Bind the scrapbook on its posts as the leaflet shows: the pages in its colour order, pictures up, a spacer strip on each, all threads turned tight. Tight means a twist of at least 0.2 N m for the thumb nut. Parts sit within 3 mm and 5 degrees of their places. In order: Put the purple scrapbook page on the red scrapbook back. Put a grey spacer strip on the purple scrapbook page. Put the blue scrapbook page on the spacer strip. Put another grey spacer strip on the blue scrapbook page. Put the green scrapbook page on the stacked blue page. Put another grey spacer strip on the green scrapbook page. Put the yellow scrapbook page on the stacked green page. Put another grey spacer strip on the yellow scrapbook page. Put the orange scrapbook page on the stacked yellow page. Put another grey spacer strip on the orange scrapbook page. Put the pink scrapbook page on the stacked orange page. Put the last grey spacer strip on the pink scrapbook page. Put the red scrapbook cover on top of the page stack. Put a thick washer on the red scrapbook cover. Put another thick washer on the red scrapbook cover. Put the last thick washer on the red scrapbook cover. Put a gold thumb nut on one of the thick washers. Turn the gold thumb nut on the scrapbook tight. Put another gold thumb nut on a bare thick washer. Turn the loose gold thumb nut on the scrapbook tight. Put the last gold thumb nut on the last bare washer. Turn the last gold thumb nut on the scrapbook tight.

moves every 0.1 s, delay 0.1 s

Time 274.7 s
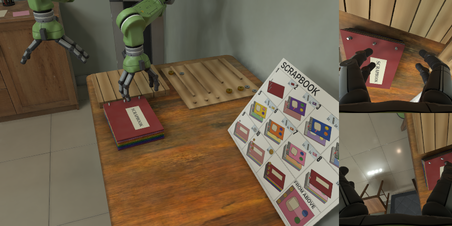C537 R399620475500600500600500505126t518400627i518603629m482601629r482397628e402572551 L471648477507600496580497560099t518559647i518444647m482445647r482557647e490578551

L528494542498481494500t500494500i500511499m500512496r500489500
L527494542498481494500t500493500i500511495m500512492r500489496
L527494542498482494500t500492499i500512490m500513486r500489492
L528494542498482495500t500491498i500513485m500512487r500488486e513500538
L528494542498481495500t500491495i500511488m500511492r500489487e513504538
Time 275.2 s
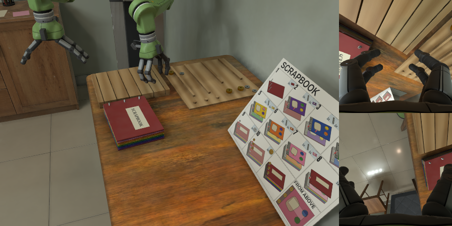C537 R399620475500600500600500505126t518400627i518603629m482601629r482397628e402572551 L486645499518598495555494583070t518548647i518462640m482465636r482539642e497580574

L528494542498481494500t500491492i500510493m500503497r500489491
L528494542498481494500t500490488i500503498m500503499r500497496
L528494542498481494500t500488489i500504500m500503500r500498499
L528494542498481494500t500490492r500497500
L527494542498481494500t500492496i500502500m500502500
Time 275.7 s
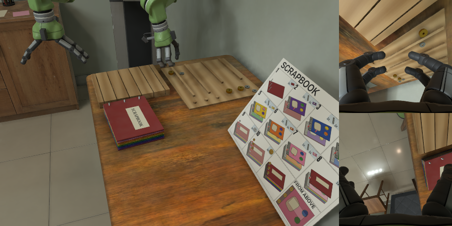C537 R399620475500600500600500505126t518400627i518603629m482601629r482397628e402572551 L500642521528596498524495597043t518531633i518473631m482473631r482529631e504578595

L527495542498481495500t500501503i500507497m500507497r500492497
L527500541498482495500t500506503i500501500m500501500r500499500
L526506538498483495500t500500499
L520519529499487495500t500491495i500503499m500503499r500496499
L512530519499491497500t500484493i500514494m500513494r500486494
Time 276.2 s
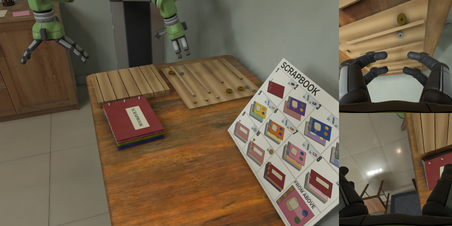C537 R399620475500600500600500505126t518400627i518603629m482601629r482397628e402572550 L514642541535594503492500600038t518530632i518476631m482476631r482525630e507582613

L506530509t500498499i500498500m500498500r500501500
L502523504500498499500
L500512502
hold
hold
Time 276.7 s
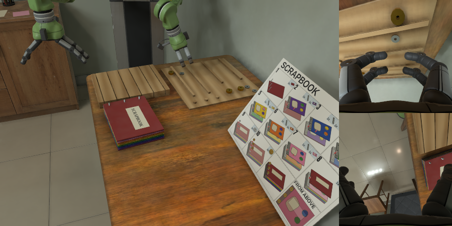C537 R399620475500600500600500505126t518400627i518603629m482601629r482397628e402572550 L516654545537593506486500599034t518525630i518475630m482475630r482524630e507585616

L500499501
hold
hold
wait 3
L500503501500497500500t500498500i500502500m500502500r500498500
L499507502500493500500t500495500i500505500m500505500r500495500
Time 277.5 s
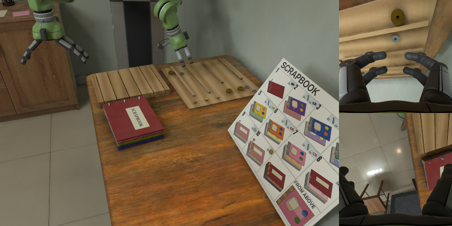C537 R399620475500600500600500505126t518400627i518603629m482601629r482397628e402572551 L516653545537593505486500599035t518525630i518474630m482475630r482525630e507585616

L499510502500491500500
L499511501500490501500t500500501i500501500m500501500r500499500
L499513501500492501500t500499499i500504498m500504498r500496498
L499514501500495500500t500502500i500500501m500500501r500500501
L500514502t500500499i500504499m500504499r500497499
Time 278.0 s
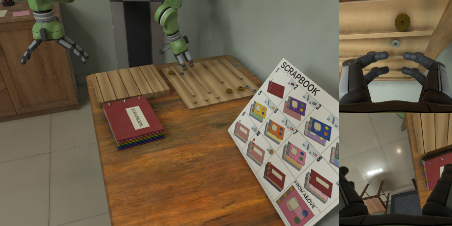C537 R399620475500600500600500505126t518400627i518603629m482601629r482397628e402572551 L516659545535593511471499596028t518522630i518478630m482479630r482521630e506587613

L500513502t500499501i500500501m500500501r500500501
L500511501499500500500t500498500i500502499m500502499r500498499
L500510501t500498501i500499501m500499501r500501501
L500506500
hold
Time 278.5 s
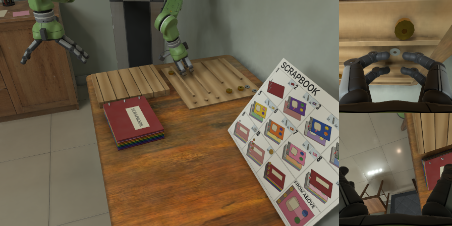C537 R399620475500600500600500505126t518400627i518603629m482601629r482397628e402572551 L516666545536593512469500595024t518520630i518481630m482481630r482519630e506589612

hold
Lt500497500i500503500m500503500r500497500
Lt500495500i500505500m500505500r500495500
Lm500505500
Lt500496500i500505500m500505500r500495500
Lt500502500i500499500m500505500r500495500
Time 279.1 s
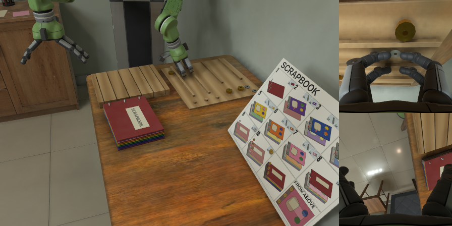C537 R399620475500600500600500505126t518400627i518603629m482601629r482397628e402572551 L516666545536593511470500595016t518516631i518484631m482485631r482515631e506589612

Li500500499m500505500r500495500
Lm500505500r500495500
Lm500505500r500495500
Li500500501m500505500r500495500
Lm500505500r500495500
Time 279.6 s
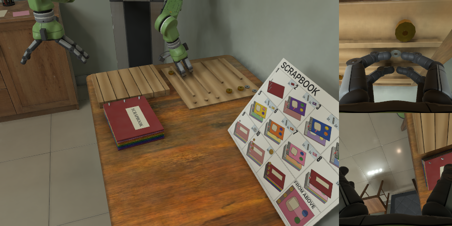C537 R399620475500600500600500505126t518400627i518603629m482601629r482397628e402572551 L516666545536593511469500595018t518518630i518484630m482492631r482508631e506589612

Lt500497500i500502500m500502499r500498499
Lt500494499i500506498m500505497r500496497
Lr500496497
Lt500496499i500505498m500503498
Lm500503498
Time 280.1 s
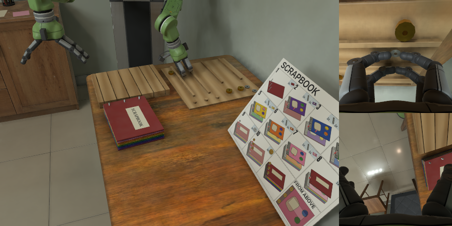C537 R399620475500600500600500505126t518400627i518603629m482601629r482397628e402572551 L516666545536593511470500595015t518515631i518484631m482494630r482506630e506589612

hold
Lt500497498
Lt500496498i500507497m500505498r500495498
Lm500505497r500495497
hold
Lt500495497i500508496m500506496r500494496
Lr500494497
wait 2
R493500502 L500490501
R485500502e497500500 L498479499500501500500e501501503
R478501502e492501500 L491473490500504500500t500495498i500507497m500505497
R477501503e492502499 L483475480500507500500i500508497m500506497
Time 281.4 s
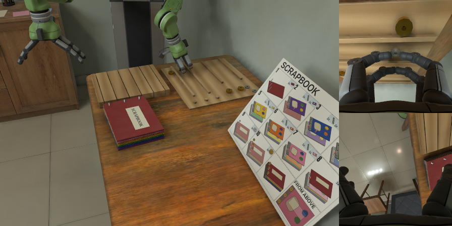C537 R395620475500600500600500505126t518400627i518603629m482601629r482397628e401572551 L515661545536593511471500596014t518515631i518485631m482494630r482506630e506589613

R480500502 L475481469500510500500t500494497i500509496m500507496r500493496
R486501502 L469489461500513500500t500495497i500508496m500506497r500494497
R492500501 L466493458500514500500t500496498i500505497m500504498r500496498
L466493458500514500500
L467492459500514500500i500506497m500505498r500495498
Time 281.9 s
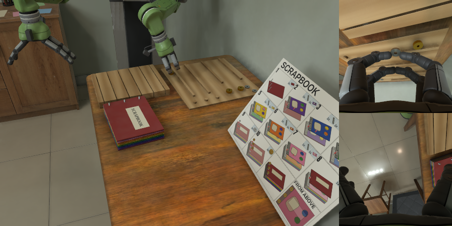C537 R387621475500600500600500505126t518400627i518603629m482601629r482397628e398573551 L500653526538593503491500600014t518515631i518485631m482494630r482506630e505590598

L466492459500514501500t500495497i500507496m500506497r500494497
L466493459500514501500i500508496
L466493459499514501500t500494497i500509496m500507496r500493496
L466492458499515501500i500510495m500508495r500492495
L466492458499515501500t500493496
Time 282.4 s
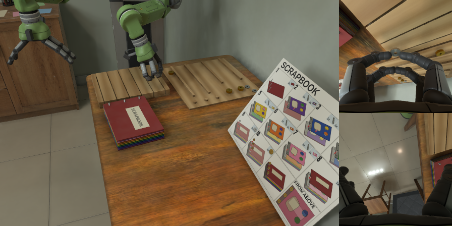C537 R387620475500600500600500505126t518400627i518603629m482601629r482397628e398573551 L481649501537593493520500598014t518515631i518485631m482494630r482506630e494590574

L466492458499514501500
L466492458499514500500
L467493459500515500500
L467492459499515501500
L467492458499515502500
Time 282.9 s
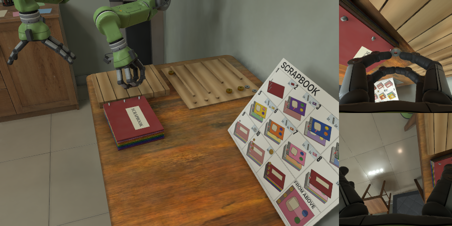C537 R387620475500600500600500505126t518400627i518603629m482601629r482397628e398573551 L465646480535592485542498591014t518515631i518485631m482494630r482506630e483586558

L468495460499514501500
L473505466499512501500
L480516475499509501500
L490521486499506501500
L497519495
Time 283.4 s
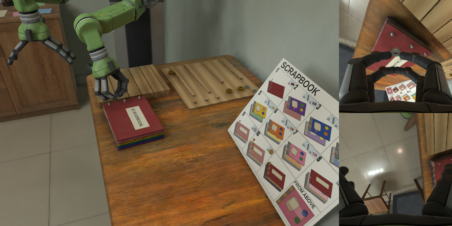C537 R387621475500600500600500505126t518400627i518603629m482601629r482397628e398573551 L450649462531593479559499580014t518515631i518485631m482494630r482506630e472579541

L501512501
hold
Lt500494496i500509496m500507496r500493496
Lt500496498i500506498m500504498r500496498
Re500499498 Li500505498r500497499e501505500
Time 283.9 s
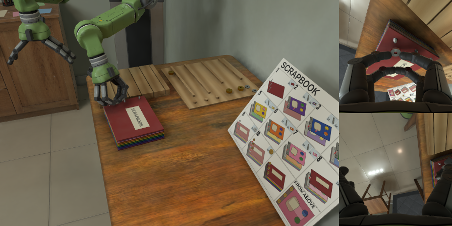C537 R387620476500600500600500505126t518400627i518603629m482601629r482397628e398573551 L450653461530593478561500580014t518515631i518485631m482494630r482506630e471579540

hold
Lt500497498
Lr500496498
hold
hold
hold
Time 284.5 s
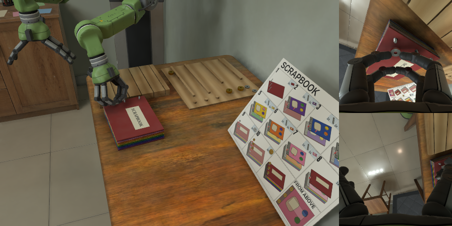C537 R387620475500600500600500505126t518400627i518603629m482601629r482397628e398572551 L450653461530593477561500580014t518515631i518485631m482494630r482506630e471581540

L497500503e497491498
L493500506e495491500
L491499508e495495502
L492500508e496500502
L495499504e497499500
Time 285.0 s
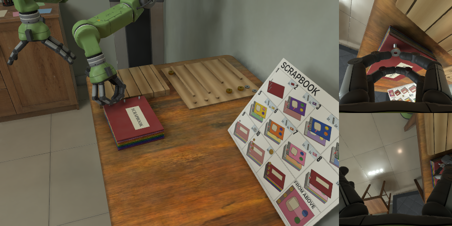C537 R387621475500600500600500505126t518400627i518603629m482601629r482397628e398572551 L446653464530593477561500580014t518515631i518485631m482494630r482506630e470579541

L499501502e499499499
L501502501e500499499
L501502501e500500499
L501502501
L501503501
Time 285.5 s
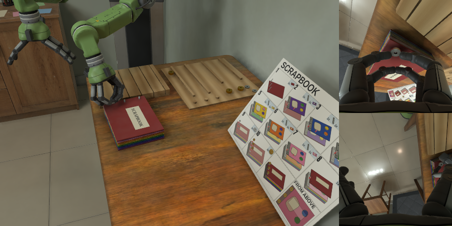C537 R387621475500600500600500505126t518400627i518603629m482601629r482397628e398572551 L446655464530593478561500580014t518515631i518485631m482494630r482506630e469579541

L501504501
L501504501
hold
L501500501
hold
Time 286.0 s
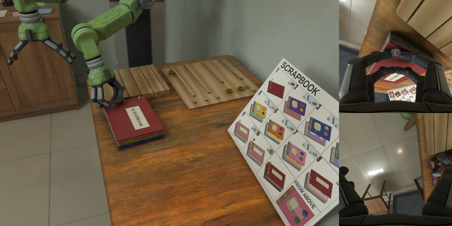C537 R387621475500600500600500505126t518400627i518603629m482601629r482397628e398572551 L446657464530593477561500580014t518515631i518485631m482494630r482506630e469579540

hold
Lt500498499i500504498m500503499r500497499
Lt500499499i500501499m500501499r500499499
Lt500501500i500499500m500499500r500501500
Lt500502500i500498500r500501500
Lt500503500i500497500m500498500r500502500
Lt500505500i500494500m500491500r500509500
Lt500507500i500493500m500486500r500513500
Lt500504500i500495500m500488500
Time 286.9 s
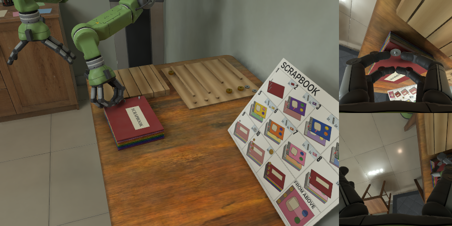C537 R387621475500600500600500505126t518400627i518603629m482601629r482397628e398572551 L446657464530593477561500580020t518518631i518482631m482491631r482509631e469579540

Lt500501500i500499500
Li500501499
Li500502499
hold
L501498501
L502489501
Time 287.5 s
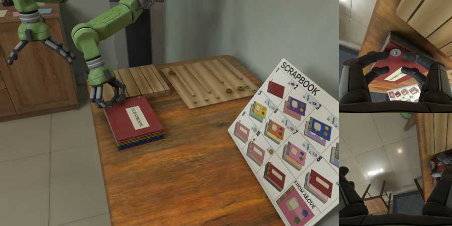C537 R387621475500600500600500505126t518400627i518603629m482601629r482397628e398572551 L446656464530593477561500580027t518521631i518479631m482479631r482521631e469579541

L504479502t500502500i500498500m500497500r500503500
L517477507500497501500t500504500i500496500m500495500r500505500
L533481513501495502500
L545490517501493503500i500497500
L551497519501492504500
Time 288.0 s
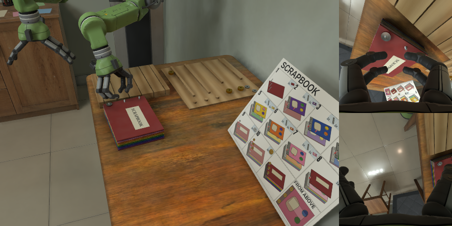C537 R387621475500600500600500505126t518400627i518603629m482601629r482397628e398572551 L455648467529593479557501582033t518525631i518476631m482475631r482525631e475581546

L554501520502491504500
L554502520502491504500
L553502519502491503500
Re500499499 L554501519502491503500e524511521
L553501519501491503500
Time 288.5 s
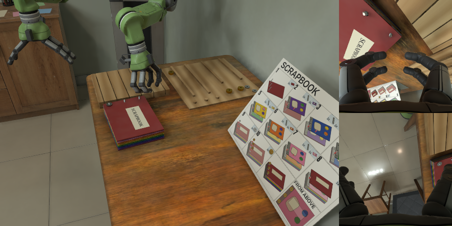C537 R387620475500600500600500505126t518400627i518603629m482601629r482397628e398572551 L482648478524596485544503590035t518525631i518475631m482474631r482526631e491588559

L554501520501491504500
L553501520502491504500
L553501520502491503500
L553501519501491503500
L552501519501492503500
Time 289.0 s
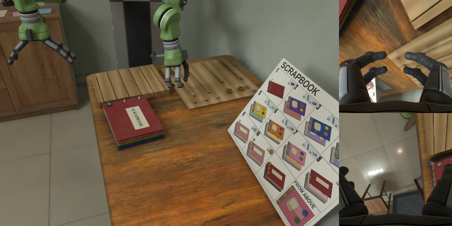C537 R387620475500600500600500505126t518400627i518603629m482601629r482397628e398572551 L512649489517598491527504596035t518525631i518475631m482474631r482526631e502591572

L552501519501492503500
L552501520502491503500
L553501520502491503500
L553501520501492503500
L552500519501492504500
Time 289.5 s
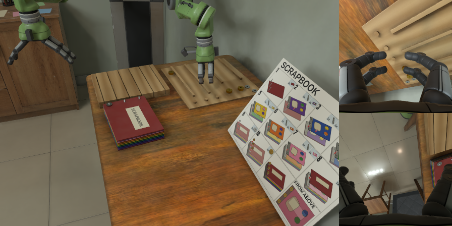C537 R387620475500600500600500505126t518400627i518603629m482601629r482397628e398572551 L537649498512599495513503599035t518525631i518475631m482474631r482526631e506591575

L552500519501491503500
L552500519501491503500
L552501519501492503500
L553501519502492503500
L552501519502491503500
